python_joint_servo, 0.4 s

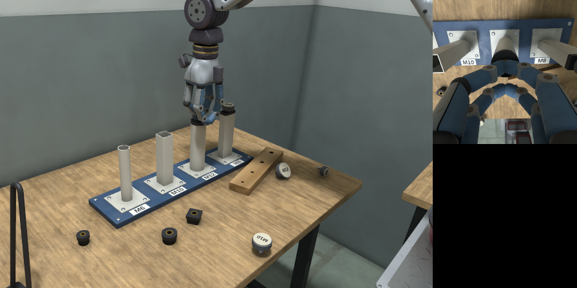R joints -10 35 89 0 56 101, 899 108 933, -1 0 -100, -1 -100 0, 0, tips 18 -4 145, 18 5 145, -18 5 146, -18 -5 146. Torso joints 357. Base. Camera 318 695 1261, 60 -67 -44, -72 -69 6
arm.servo_j([-0.179, 0.612, 1.554, -0.004, 0.983, 1.758])
arm.gripper.move(0.000)
arm.move_thumb(0.018, -0.004, 0.145)
arm.move_index(0.018, 0.005, 0.145)
arm.move_middle(-0.018, 0.005, 0.146)
arm.move_ring(-0.018, -0.005, 0.146)
torso.move(0.357)
base.move(0.000, 0.000, 0.000)

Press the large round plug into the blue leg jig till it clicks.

arm.servo_j([-0.178, 0.646, 1.569, -0.003, 0.938, 1.757])
arm.move_thumb(0.018, 0.032, 0.115)
arm.move_index(0.018, -0.044, 0.096)
arm.move_middle(-0.018, -0.045, 0.095)
arm.move_ring(-0.018, 0.045, 0.095)
